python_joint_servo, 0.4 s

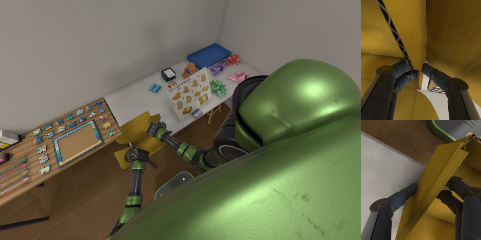R joints -18 0 89 -37 -79 -102, 476 -154 31, -2 4 -100, -56 83 4, 25, tips 0 -13 145, 12 36 146, -12 22 144. L joints -33 -7 92 -47 -77 -40, 496 71 48, 58 -17 -79, 12 99 -12, 0, tips 0 8 144, 12 -7 146, -12 -5 146. Torso joints 716. Base. Camera 85 -40 925, 41 -30 -86, -59 -80 0
right.servo_j([-0.314, -0.005, 1.551, -0.640, -1.373, -1.778])
right.gripper.move(0.025)
right.move_thumb(0.000, -0.013, 0.145)
right.move_index(0.012, 0.036, 0.146)
right.move_middle(-0.012, 0.022, 0.144)
left.servo_j([-0.582, -0.118, 1.603, -0.815, -1.352, -0.700])
left.gripper.move(0.000)
left.move_thumb(0.000, 0.008, 0.144)
left.move_index(0.012, -0.007, 0.146)
left.move_middle(-0.012, -0.005, 0.146)
torso.move(0.716)
base.move(0.000, 0.000, 0.000)

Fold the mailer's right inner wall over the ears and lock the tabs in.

right.servo_j([-0.306, -0.024, 1.573, -0.622, -1.307, -1.888])
right.gripper.move(0.011)
right.move_thumb(0.000, 0.005, 0.136)
right.move_index(0.012, 0.012, 0.141)
right.move_middle(-0.012, 0.016, 0.143)
left.servo_j([-0.577, -0.109, 1.584, -0.807, -1.351, -0.706])
left.move_thumb(0.000, -0.009, 0.136)
left.move_index(0.012, 0.012, 0.135)
left.move_middle(-0.012, 0.013, 0.137)
